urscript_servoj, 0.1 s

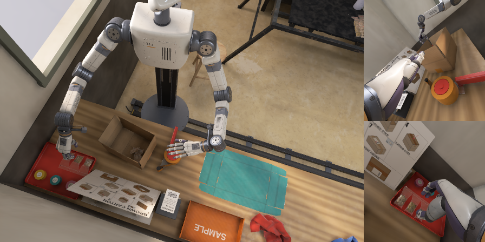R joints 25 38 -12 85 34 -67 12, 622 -403 969, 0 1 -100, 100 -9 0, 44, tips 15 18 124, 24 77 125, 6 76 125, -10 40 66, -21 39 60. L joints 17 28 -7 86 88 -80 -72, 523 191 963, 10 -41 -91, -21 88 -42, 30, tips 56 -104 74, 27 -144 97, 5 -153 102, -18 -145 97, -40 -123 85. Torso joints 839. Base. Camera 875 156 2241, -38 0 -92, -14 99 6
servoj([0.4411, 0.6670, -0.2092, 1.4764, 0.5953, -1.1712, 0.2139]) # right
rq_move(138) # right
set_thumb([0.015, 0.018, 0.124]) # right
set_index([0.024, 0.077, 0.125]) # right
set_middle([0.006, 0.076, 0.125]) # right
set_ring([-0.010, 0.040, 0.066]) # right
set_little([-0.021, 0.039, 0.060]) # right
servoj([0.3004, 0.4817, -0.1203, 1.4966, 1.5323, -1.3887, -1.2644]) # left
rq_move(176) # left
set_thumb([0.056, -0.104, 0.074]) # left
set_index([0.027, -0.144, 0.097]) # left
set_middle([0.005, -0.153, 0.102]) # left
set_ring([-0.018, -0.145, 0.097]) # left
set_little([-0.040, -0.123, 0.085]) # left
set_torso([0.839])
set_base([0.000, 0.000, 0.0000])

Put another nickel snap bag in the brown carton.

servoj([0.4256, 0.6635, -0.1854, 1.2934, 0.6019, -0.9889, 0.1373]) # right
set_thumb([0.015, 0.017, 0.124]) # right
set_little([-0.021, 0.040, 0.059]) # right
servoj([0.3013, 0.4817, -0.1209, 1.4957, 1.5320, -1.3893, -1.2637]) # left
rq_move(175) # left
set_index([0.027, -0.143, 0.098]) # left
set_middle([0.005, -0.154, 0.102]) # left
set_little([-0.040, -0.122, 0.086]) # left
set_base([0.000, 0.000, -0.0002])
